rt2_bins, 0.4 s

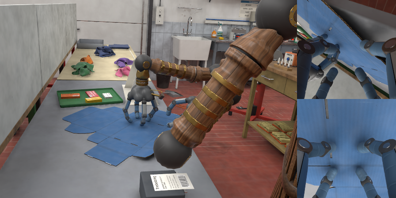R 643 -86 22, 1 0 -100, 72 70 1, 69, tips 0 -44 179, 43 1 179, -1 45 180, -44 1 180. L 444 -45 74, 79 -2 -61, -61 3 -79, 74, tips 0 51 181, 41 0 179, 0 -42 179, -42 0 179. Base. Camera 43 1009 558, 43 -84 -33, -88 -47 6

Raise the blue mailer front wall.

0 128 128 128 128 128 128 160 128 130 128 127 128 128 129 125 127 129 128 128 153 129 150 128 133 128 186 128 123 126 128 128 128 128 128 128 128 128 128 128 128 128
